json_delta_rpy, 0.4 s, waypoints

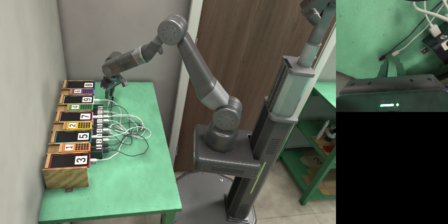R 642 -207 41, 18 -10 -98, 49 87 0, 21. Camera 335 990 895, -1 -79 -61, -99 -7 11

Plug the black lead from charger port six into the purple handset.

{"arm": {"position": {"x": -6.4, "y": -17.0, "z": 3.5}, "rotation": {"roll": 3.4, "pitch": 6.1, "yaw": -29.4}}}
